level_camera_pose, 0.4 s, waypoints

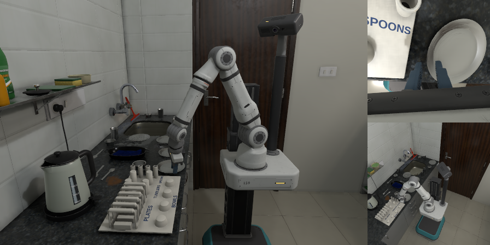R -56 543 1020, -9 95 30, -27 -31 91, 24. Base. Camera 1419, 0 29 96, 100 2 0
R486636505491595530473469591024 B500500500

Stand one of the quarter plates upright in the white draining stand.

R486641507491595530473469591023
